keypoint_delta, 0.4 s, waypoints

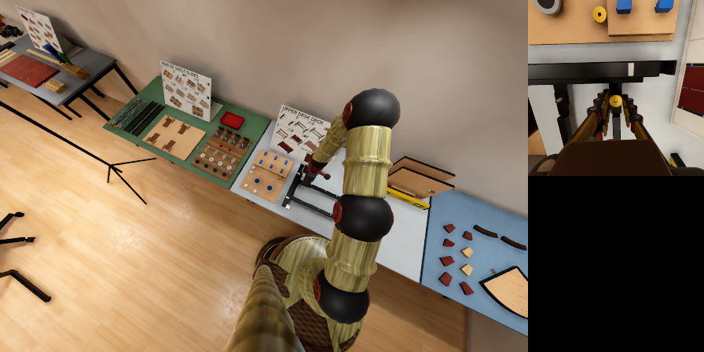R 255 990 393, 0 100 0, 43 0 90, 22. Base. Camera 1057, 0 92 40, 100 0 0

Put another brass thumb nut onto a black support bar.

R500501499498500536501499465 B500500500
